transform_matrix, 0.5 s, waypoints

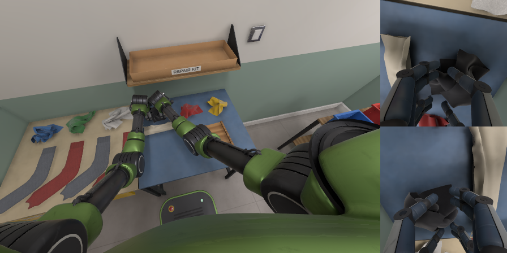R 716 32 824, 0 0 -100, -100 3 0, 22, tips 0 -20 145, 12 19 146, -12 19 146. L 719 131 823, 0 0 -100, 100 5 0, 15, tips 0 16 144, 12 -16 146, -12 -16 146. Base. Camera 102 -15 1604, 51 -12 -85, -23 -97 0
right matrix: -0.033 -0.999 0.005 0.716 -0.999 0.033 -0.004 0.032 0.004 -0.005 -1.000 0.824; gripper: 0.022; thumb: 0.000 -0.020 0.145; index: 0.012 0.019 0.146; middle: -0.012 0.019 0.146
left matrix: -0.050 0.999 -0.003 0.719 0.999 0.050 0.001 0.131 0.002 -0.003 -1.000 0.823; gripper: 0.015; thumb: 0.000 0.016 0.144; index: 0.012 -0.016 0.146; middle: -0.012 -0.016 0.146
base: 0.000 0.000 0.000

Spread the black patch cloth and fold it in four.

right matrix: -0.033 -0.999 -0.026 0.722 -0.999 0.033 0.001 0.034 0.000 0.026 -1.000 0.797; gripper: 0.025; thumb: 0.000 -0.022 0.146; index: 0.012 0.020 0.147; middle: -0.012 0.021 0.147
left matrix: -0.038 0.999 -0.033 0.726 0.999 0.038 -0.003 0.129 -0.002 -0.033 -0.999 0.795; gripper: 0.021; thumb: 0.000 0.019 0.145; index: 0.012 -0.019 0.147; middle: -0.012 -0.018 0.147
